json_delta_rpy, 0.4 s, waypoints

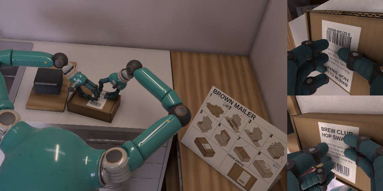R 503 2 1002, -4 58 -82, 5 -82 -58, 22, tips 0 -18 146, 12 20 148, -12 21 148. L 454 32 994, 3 -69 -72, -1 72 -69, 12, tips 0 13 144, 12 -17 146, -12 -17 146. Base. Camera -697 -504 2246, 70 18 -69, 34 -94 9

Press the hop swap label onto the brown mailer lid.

{"right": {"position": {"x": 8.5, "y": 25.1, "z": -6.7}, "rotation": {"roll": -0.3, "pitch": 0.1, "yaw": 0.1}, "grip": 0.21, "thumb": {"thumb_x": 0.0, "thumb_y": 0.2, "thumb_z": 0.0}, "index": {"index_x": 0.0, "index_y": 8.4, "index_z": 2.1}, "middle": {"middle_x": 0.0, "middle_y": 0.3, "middle_z": -0.4}}, "left": {"position": {"x": -3.7, "y": -21.1, "z": -5.1}, "rotation": {"roll": 0.1, "pitch": 0.1, "yaw": 0.0}, "grip": 0.23, "thumb": {"thumb_x": 0.0, "thumb_y": 16.4, "thumb_z": 4.2}, "index": {"index_x": 0.0, "index_y": 0.1, "index_z": 0.0}, "middle": {"middle_x": 0.0, "middle_y": -0.1, "middle_z": -0.3}}, "base": {"forward": 0.1, "left": 0.0, "turn_left": 0.0}}
